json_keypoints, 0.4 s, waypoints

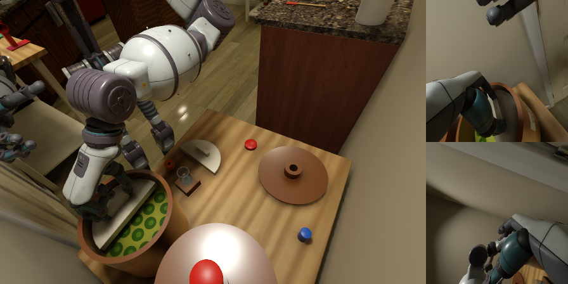R 411 -247 373, 56 80 21, 83 -54 -15, 119, tips 21 -14 152, 30 130 154, 6 130 155. L 580 -230 189, 5 5 -100, -27 96 3, 34, tips 22 -21 153, 22 -95 155, 9 -56 78. Base. Camera 916 -162 628, -52 36 -77, 67 74 -11
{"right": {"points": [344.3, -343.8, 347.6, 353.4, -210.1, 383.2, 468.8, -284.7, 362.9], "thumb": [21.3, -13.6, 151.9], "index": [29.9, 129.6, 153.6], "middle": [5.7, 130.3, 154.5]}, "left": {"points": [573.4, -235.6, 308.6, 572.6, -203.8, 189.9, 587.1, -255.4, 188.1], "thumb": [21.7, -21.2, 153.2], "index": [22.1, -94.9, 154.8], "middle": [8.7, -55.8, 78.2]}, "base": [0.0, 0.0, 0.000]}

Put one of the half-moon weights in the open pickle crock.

{"right": {"points": [344.7, -343.4, 347.4, 353.5, -209.6, 382.9, 469.1, -284.3, 363.6], "thumb": [21.2, -13.5, 151.9], "index": [30.0, 129.5, 153.6]}, "left": {"points": [572.8, -235.4, 290.4, 574.3, -210.9, 171.3, 584.8, -248.4, 170.1], "thumb": [24.4, -52.4, 146.0], "index": [26.4, -63.4, 146.8], "middle": [8.7, -55.8, 78.1]}, "base": [-1.0, -0.1, 0.000]}
